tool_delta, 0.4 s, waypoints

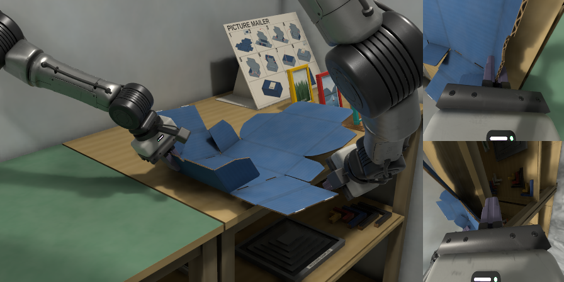R 252 467 918, -29 67 68, 42 73 -54, 0. L -92 442 985, 46 86 24, -65 51 -57, 3. Base. Camera 488, -1 37 93, 100 2 0

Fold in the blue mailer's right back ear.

R481441490507502502500 L500500500499500500497 B500500500
